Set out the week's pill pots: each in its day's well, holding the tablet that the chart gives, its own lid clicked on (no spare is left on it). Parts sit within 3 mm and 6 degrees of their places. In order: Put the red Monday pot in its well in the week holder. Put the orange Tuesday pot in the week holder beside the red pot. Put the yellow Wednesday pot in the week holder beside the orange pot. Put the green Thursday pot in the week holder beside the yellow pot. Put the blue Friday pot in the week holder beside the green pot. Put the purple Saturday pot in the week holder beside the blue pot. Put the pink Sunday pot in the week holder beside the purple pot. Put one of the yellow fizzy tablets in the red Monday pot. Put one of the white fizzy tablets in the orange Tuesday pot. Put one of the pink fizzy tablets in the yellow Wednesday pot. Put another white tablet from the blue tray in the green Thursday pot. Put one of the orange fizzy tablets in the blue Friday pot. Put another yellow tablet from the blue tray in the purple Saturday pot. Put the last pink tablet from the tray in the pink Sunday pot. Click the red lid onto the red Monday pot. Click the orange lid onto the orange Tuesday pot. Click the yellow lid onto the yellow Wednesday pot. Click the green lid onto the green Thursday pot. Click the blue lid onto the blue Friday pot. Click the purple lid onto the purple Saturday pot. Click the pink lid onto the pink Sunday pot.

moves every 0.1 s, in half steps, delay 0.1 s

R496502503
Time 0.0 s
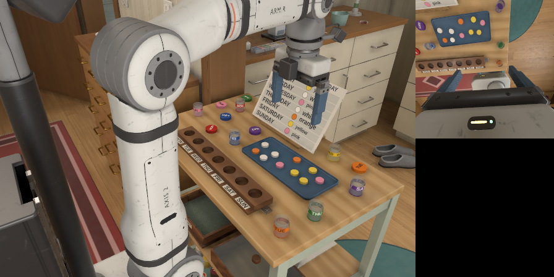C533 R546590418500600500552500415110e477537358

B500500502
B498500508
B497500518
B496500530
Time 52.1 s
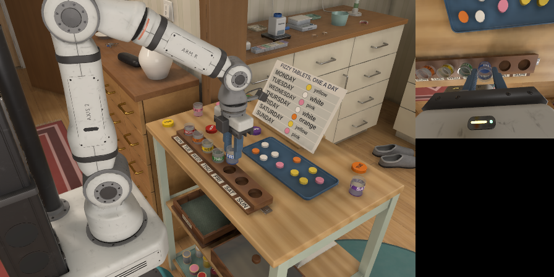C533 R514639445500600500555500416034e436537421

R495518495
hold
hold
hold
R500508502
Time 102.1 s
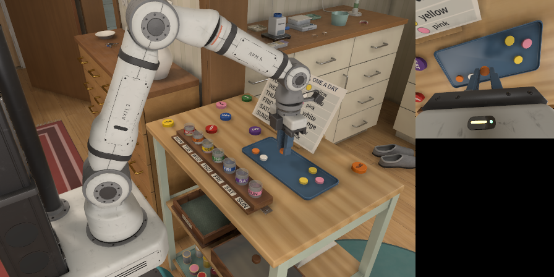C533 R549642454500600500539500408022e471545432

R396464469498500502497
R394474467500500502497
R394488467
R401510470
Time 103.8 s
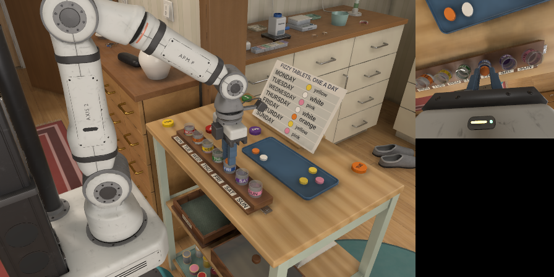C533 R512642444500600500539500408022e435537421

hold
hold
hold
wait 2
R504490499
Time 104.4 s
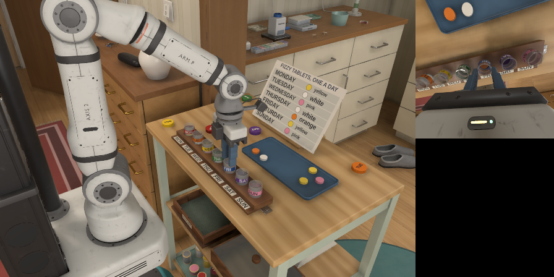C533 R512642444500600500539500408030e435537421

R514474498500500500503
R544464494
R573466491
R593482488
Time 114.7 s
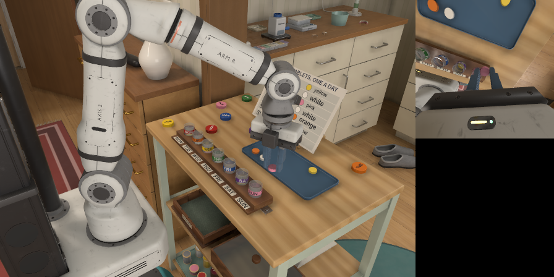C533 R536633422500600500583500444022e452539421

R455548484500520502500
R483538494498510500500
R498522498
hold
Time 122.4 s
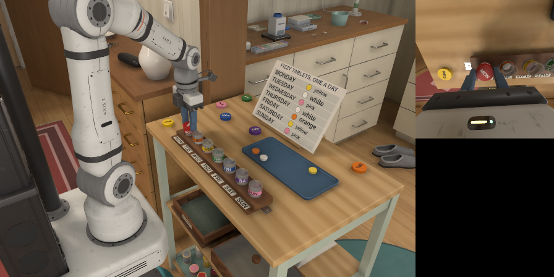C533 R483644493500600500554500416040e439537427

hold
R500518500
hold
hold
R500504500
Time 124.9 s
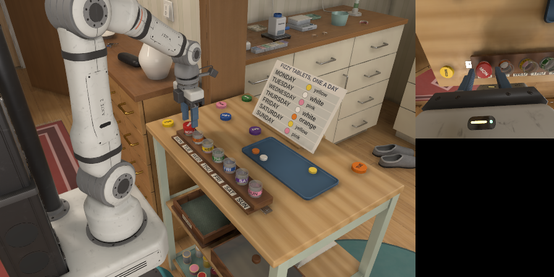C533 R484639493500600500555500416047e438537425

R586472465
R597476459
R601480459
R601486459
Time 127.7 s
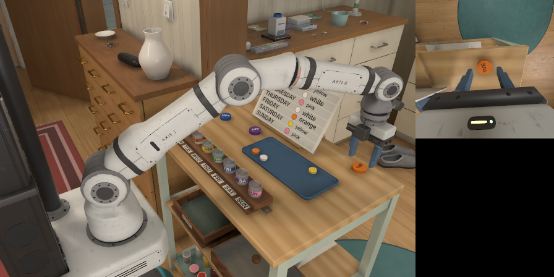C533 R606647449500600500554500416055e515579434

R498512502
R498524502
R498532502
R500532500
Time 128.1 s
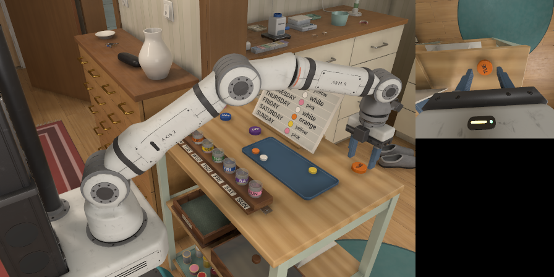C533 R606650449500600500554500416055e515579434

R498526500
R500518500
R500508500
hold
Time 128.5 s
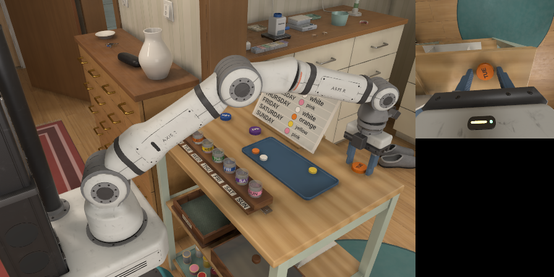C533 R605655449500600500554500416055e515580434

R498502500500500500475
hold
R500502500
hold
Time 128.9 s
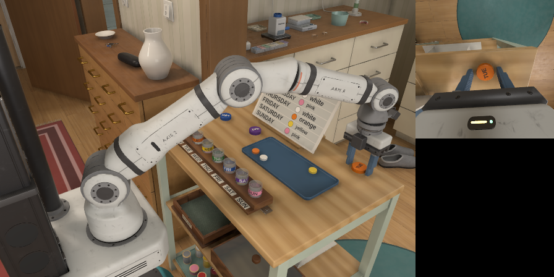C533 R605655449500600500554500416050e515580434

hold
hold
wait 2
R500488498
R494472499500498500500
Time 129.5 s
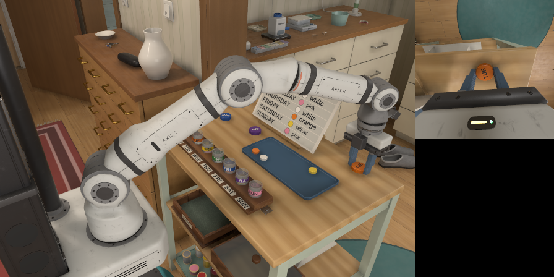C533 R606655449500600500554500416040e515580434

R471458498500494500500
R447454496500490500500
R423452497500486500500
R405456502500484500500
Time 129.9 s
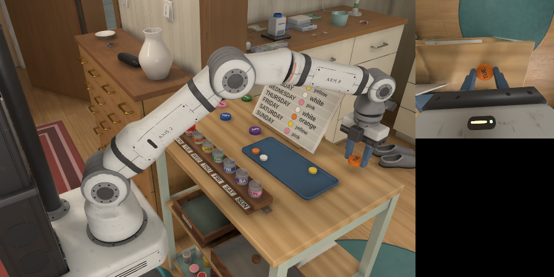C533 R600647448500600500558500418040e510572433

R399464511500484500500
R397472517500486500500
R397484525498486502500
R396490532498486502500
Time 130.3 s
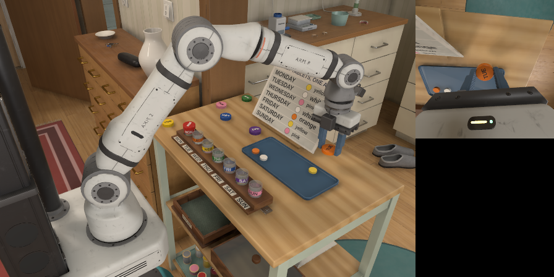C533 R579639451501600500567500425040e491556432

R398494535500486502500
R401494539500484502500
R401492541500484502500
R401488541500486502500
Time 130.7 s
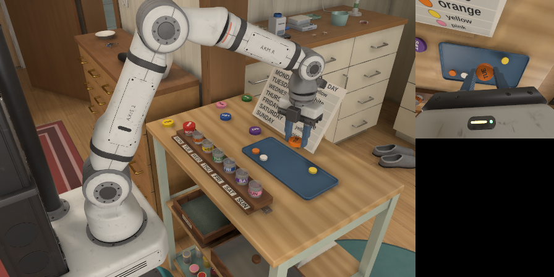C533 R557637458500600500575500433040e474546433

R399484539500486502500
R398484537500484500500
R400484535500484500500
R400486535500486502500
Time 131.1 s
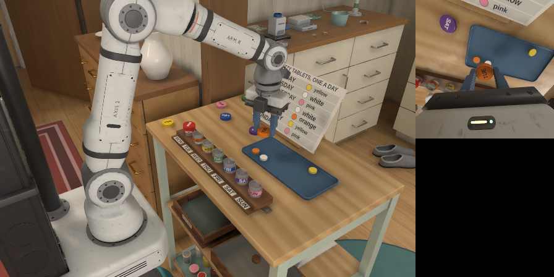C533 R536633467500600499582499442040e457540431

R398492533500486502500
R397502531500486502500
R397512529500486502500
R399520529500486502500
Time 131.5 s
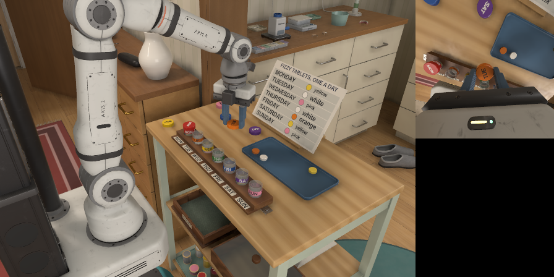C533 R514631474501600499587499451040e443538426

R405528526502486502500
R416534523502488502500
R442534517500490502500
R467528511
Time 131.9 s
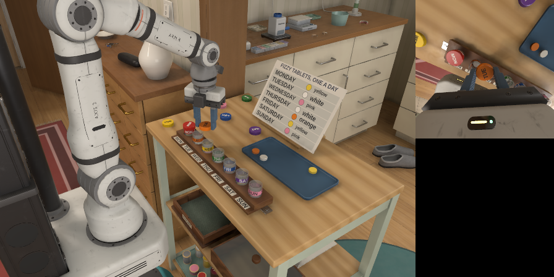C533 R494637479500600500592499460040e435537421

R487516506500498500500
hold
R500502500
hold
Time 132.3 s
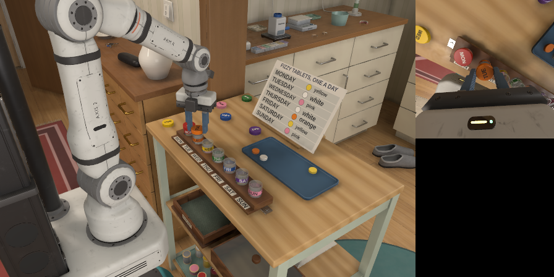C533 R490640481500600499593499463040e435537421

hold
hold
R500508500
R500514500
R502516502
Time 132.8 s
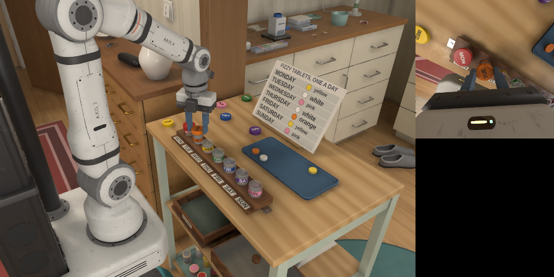C533 R490641481500600499593500463040e435537421

R502516502
R500518500
R500522498
R502526500
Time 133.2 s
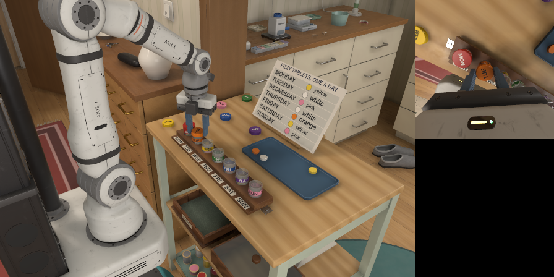C533 R490643481500600500593500463040e436537422

R500518500500498500500
hold
hold
hold
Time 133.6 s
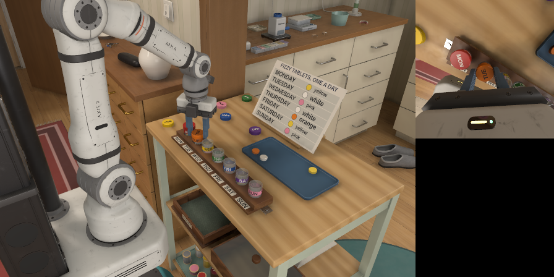C533 R490645481500600500593500463040e437537423

R500502500
R500494500
R500492500
hold
hold
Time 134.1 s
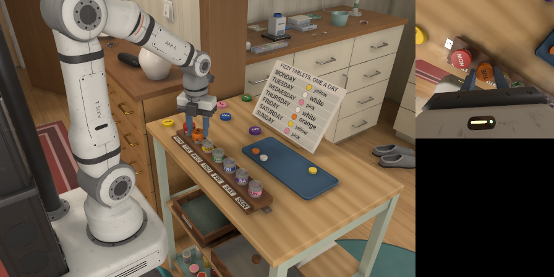C533 R490643481500600499593500463040e436537423

hold
R500506500
R500512500500500500510
R500510500500500500507
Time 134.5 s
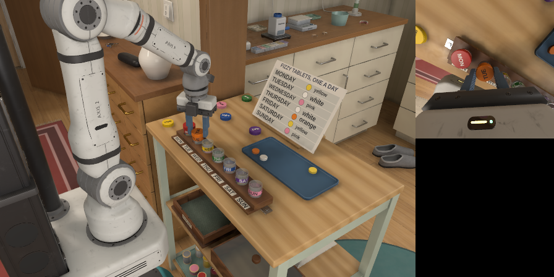C533 R490644481500600499593500463040e436537423

hold
hold
hold
hold
R500488500
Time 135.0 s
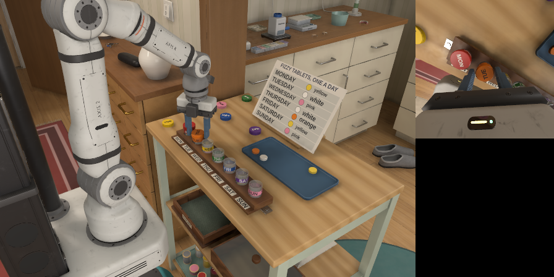C533 R490644481500600499593500463047e437537423

R498472502
R490460514
R478458530500500500508
R459464551
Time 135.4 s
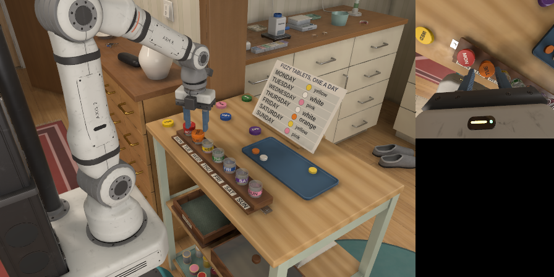C533 R488638483500600499593500463047e435537421

R445476569
R439496578
R439514578
R439530578
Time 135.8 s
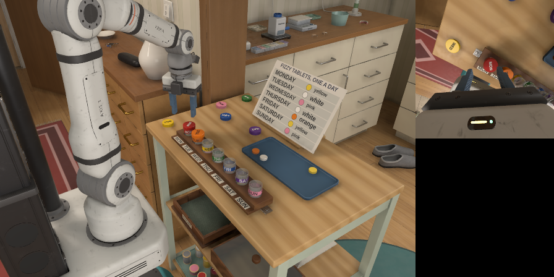C533 R477634497501600499593499463055e436537423

R440540576
R447548568
R454550557
R469544539
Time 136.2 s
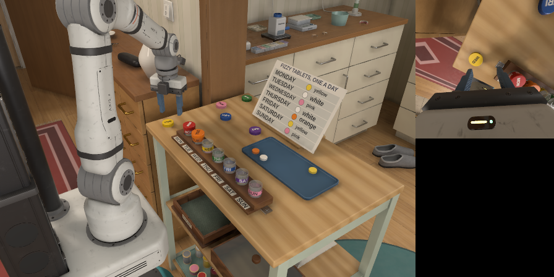C533 R465642512501600499593499463055e439538434

R485534520
R495520507
hold
hold
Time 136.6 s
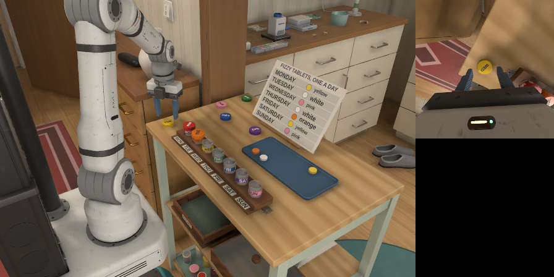C533 R462647516500600499593499463055e440540441

hold
R500512500
R500522500
R500530500
R500532500
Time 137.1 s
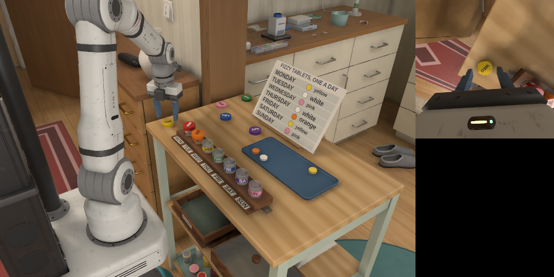C533 R462649516500600499593500463055e441540442

R500526500
R500518500
hold
hold
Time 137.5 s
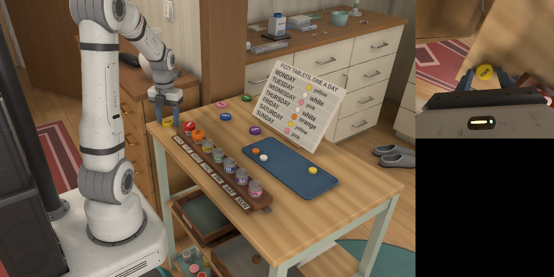C533 R462654516500600499593500463055e441541445

R500502500500500500475
hold
hold
hold
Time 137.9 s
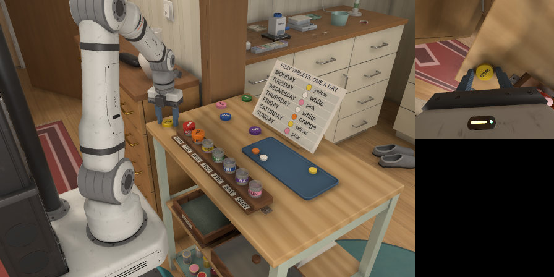C533 R462654516500600499593500463047e441541446

hold
hold
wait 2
R500488498
R503470495
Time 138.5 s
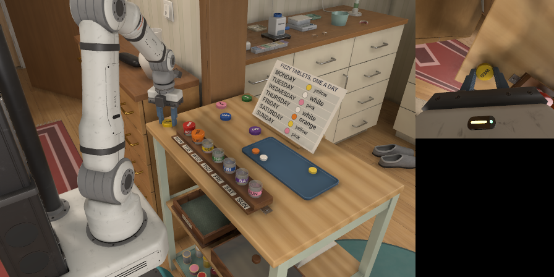C533 R462654516500600499593500463040e441541446

R515452482
R529442461
R540438444
R549442432
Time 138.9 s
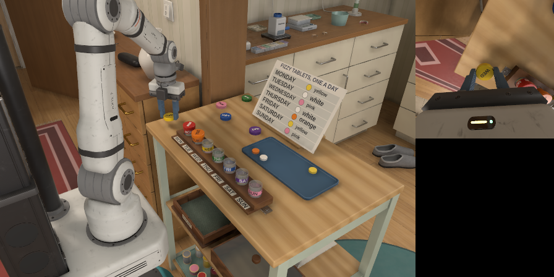C533 R465645512500600500593500463040e440539437

R556454425
R561466420
R563478418
R562486416
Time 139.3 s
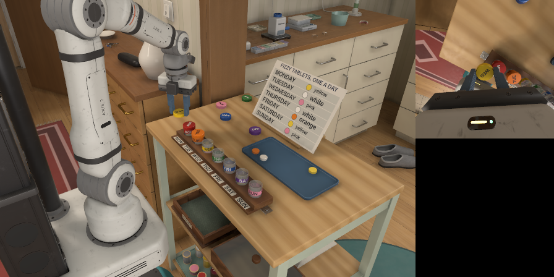C533 R476634497500600500593500463040e436537423

R564496414
R564506414
R559524422
R551538434
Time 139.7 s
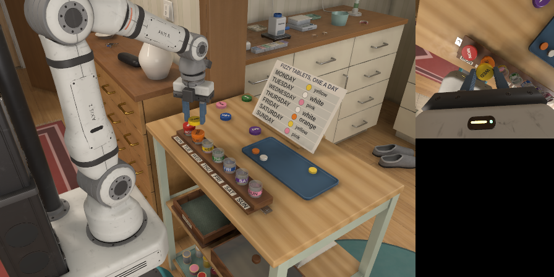C533 R489632479499600500593501463040e431537417

R536540454
R521532475
R507520491
hold
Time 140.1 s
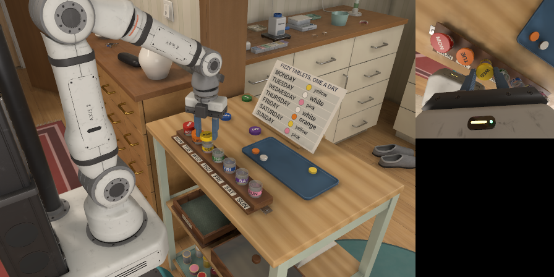C533 R497639468500600500593500463040e432537419

hold
hold
R502508500
R502514500
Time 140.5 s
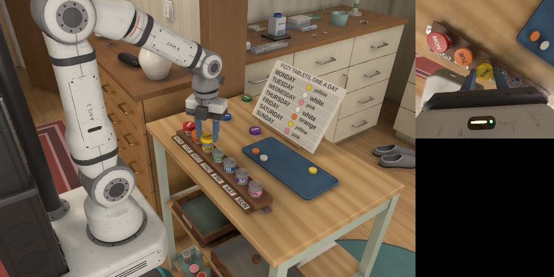C533 R497640468500600499593500463040e432537419

R502518502
R500518502
R500518500
R500522500
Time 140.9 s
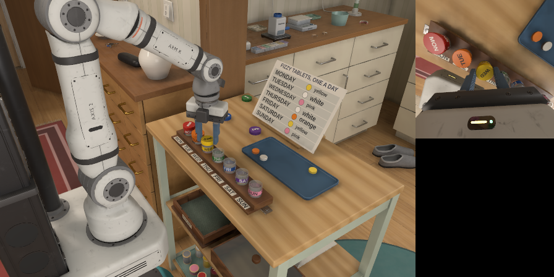C533 R497642468500600500593500463040e434537420

R502524500
R500516500
R500516500
hold
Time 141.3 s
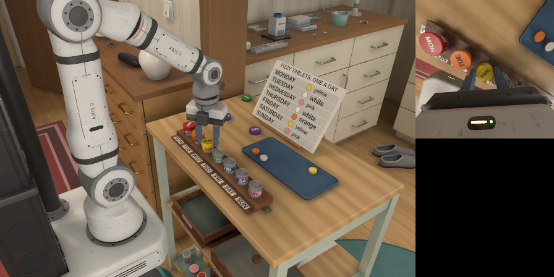C533 R497644468500600500593500463041e435537421

hold
hold
R500502500
R500494498
R500492498
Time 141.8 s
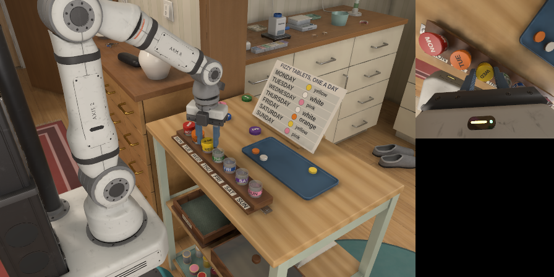C533 R497644468500600500593500463040e435537421

hold
hold
hold
R500506500
R500512502500502500510
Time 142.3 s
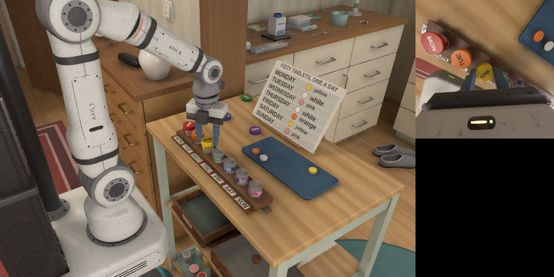C533 R497643468500600500593500463040e434537420

R500510500500502500507
R500506500500500500500
hold
hold
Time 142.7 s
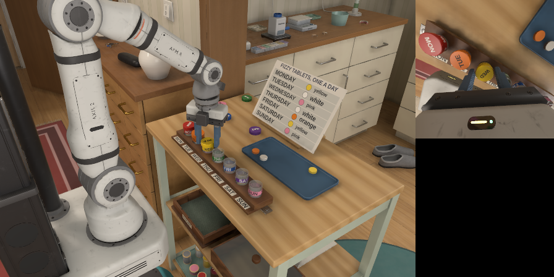C533 R497644468500600500593500463047e435537421

hold
R500486500
R502470502
R507464519500496500500
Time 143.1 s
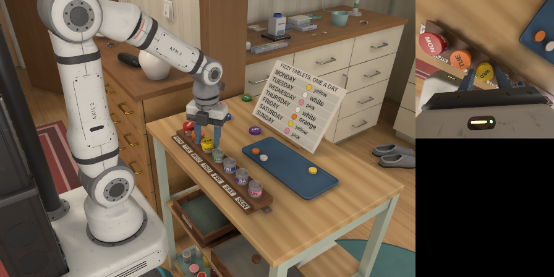C533 R497643468500600499593500463047e434537421

R514468540500492500508
R527472571500488500500
R534472592500484500500
R538478604500484502500
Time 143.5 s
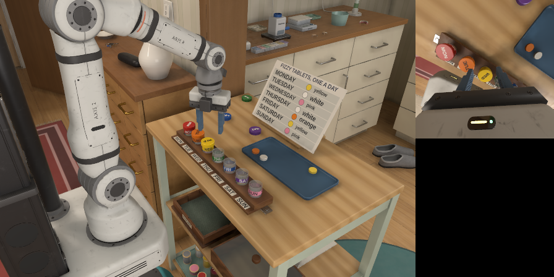C533 R501636477500600500595500468055e437537423

R538484604500484500500
R540494605502484500500
R540502605502484500500
R540512605502482500500
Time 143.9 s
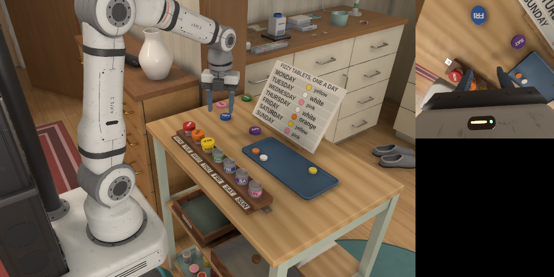C533 R509632499500600499598500479055e450540437

R538518606502482500500
R540520605500482500500
R542518605500482500500
R544520603502484500500
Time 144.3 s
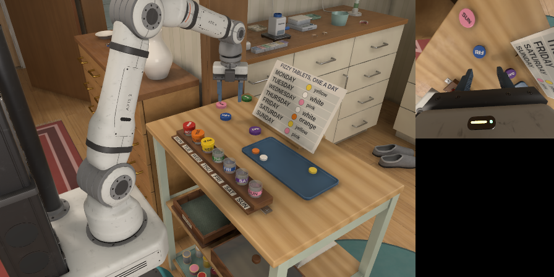C533 R518634521499600499600500492055e462547454

R545524600502484500500
R547530598502484500500
R547534598502486500500
R546534592502488498500
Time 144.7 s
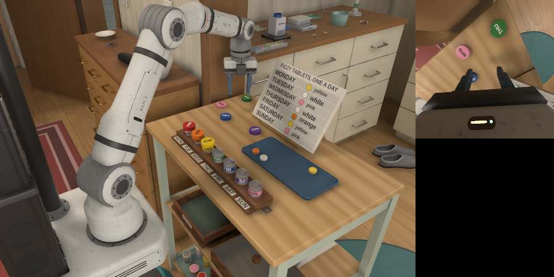C533 R527639543499600499600501505055e473560471

R543536583502488498500
R531532560502490500500
R519526536502494500500
R508514513
